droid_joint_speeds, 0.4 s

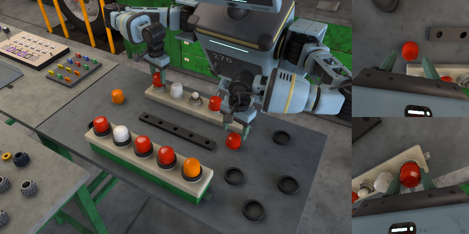R joints 127 60 -84 139 -79 95 -91, 347 -228 92, 0 0 -100, -16 -99 0, 48. L joints 128 46 -92 121 96 -90 67, 430 179 73, 1 0 -100, -14 -99 0, 66. Torso joints 361. Base. Camera 1087 436 816, -56 -44 -70, -58 81 -4

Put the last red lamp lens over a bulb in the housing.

[-0.06, 0.00, -0.03, 0.02, -0.08, -0.03, 0.01, 0.60, -0.17, 0.01, -0.09, 0.02, -0.21, 0.12, 0.02, 0.40, 0.000, 0.000, 0.000, 0.000]
